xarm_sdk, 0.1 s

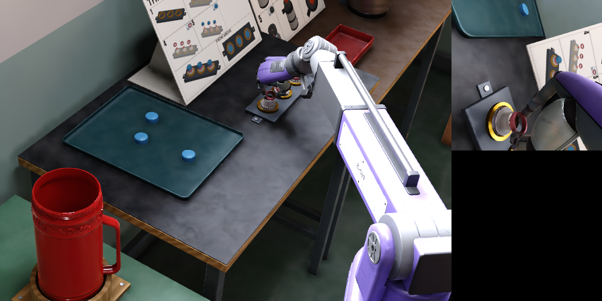R 428 -664 61, 0 -44 -90, 100 7 -3, 10, tips 15 24 122, 15 64 122, 7 35 85, -8 31 77, -18 32 69. Base. Camera 246 951 1200, 13 -76 -64, -96 -25 10
arm.set_servo_cartesian([427.9, -664.0, 60.9, -177.9, 26.1, 94.9])
arm.set_gripper_position(94)
arm.move_thumb(15.3, 24.4, 122.1)
arm.move_index(15.5, 64.0, 122.5)
arm.move_middle(6.7, 35.5, 85.1)
arm.move_ring(-8.3, 30.7, 76.7)
arm.move_little(-18.2, 32.1, 69.0)
base.move(0.0, 0.0, 0.0)

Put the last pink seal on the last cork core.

arm.set_servo_cartesian([428.7, -663.8, 60.7, -178.1, 25.8, 94.8])
arm.set_gripper_position(78)
arm.move_thumb(15.8, 26.6, 121.6)
arm.move_index(15.4, 63.1, 122.5)
arm.move_middle(6.7, 35.7, 84.4)
arm.move_ring(-8.3, 30.6, 76.3)
arm.move_little(-17.0, 31.5, 69.3)
base.move(0.2, -0.3, 0.0)
